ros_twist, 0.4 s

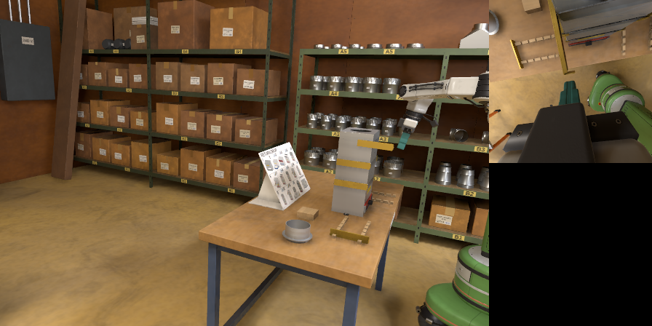R 571 -284 357, 10 -20 -97, -90 -43 0, 0. Base. Camera 2038 518 604, -59 -77 -22, -80 60 4

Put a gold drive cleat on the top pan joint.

twist: {linear: {x: 0.070, y: -0.148, z: -0.007}, angular: {x: -0.39, y: -0.19, z: 0.00}}
gripper: {position: 0.000}
cmd_vel: {linear: {x: 0.000, y: 0.000}, angular: {z: 0.000}}
